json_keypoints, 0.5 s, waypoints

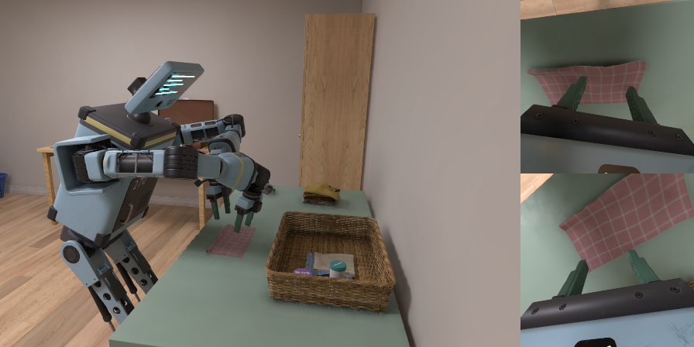R 510 -57 89, -26 4 -97, 29 96 -4, 68. L 398 59 85, 16 -5 -99, 31 95 0, 67. Base. Camera 810 -1305 622, -18 95 -25, 98 19 1
{"right": {"points": [541.1, -61.6, 204.7, 497.1, -99.3, 90.7, 522.8, -14.8, 87.1]}, "left": {"points": [379.2, 65.4, 203.0, 411.8, 101.0, 84.7, 385.1, 17.7, 84.7]}, "base": [0.0, 0.0, 0.000]}

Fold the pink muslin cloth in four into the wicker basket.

{"right": {"points": [540.3, -3.0, 160.4, 503.5, -45.6, 45.6, 509.8, 42.6, 44.9]}, "left": {"points": [371.7, 8.5, 161.0, 398.2, 49.6, 43.0, 390.6, -37.5, 43.4]}}
